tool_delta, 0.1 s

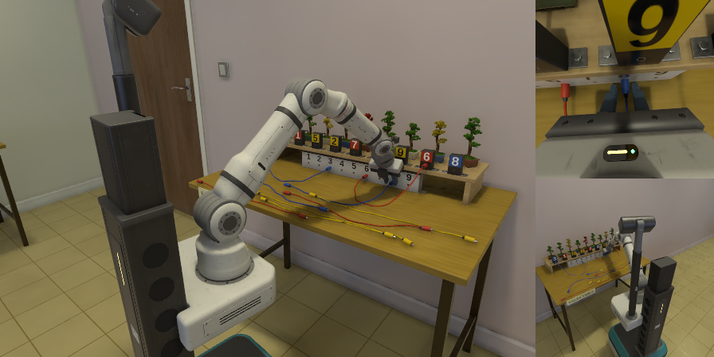R 450 532 1301, 38 81 44, 76 0 -65, 26. Base. Camera 568, -1 36 93, 100 4 0

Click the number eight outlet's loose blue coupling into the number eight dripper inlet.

R501501496 B500500500
